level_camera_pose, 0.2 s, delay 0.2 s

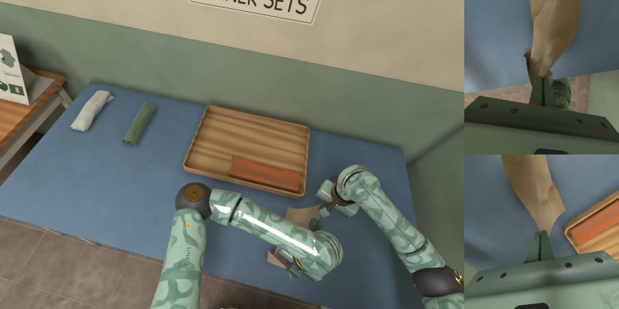R 338 722 252, -2 100 2, -79 -3 62, 2. L 208 724 93, -1 100 3, 79 3 -61, 2. Base. Camera 874, 4 85 53, 100 -5 0
R584680313498600502421497562002 L552681273499600503579503439002 B500500500

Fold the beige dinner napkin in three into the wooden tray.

R589672313496600507440493580004 L546672282496600508561508421000
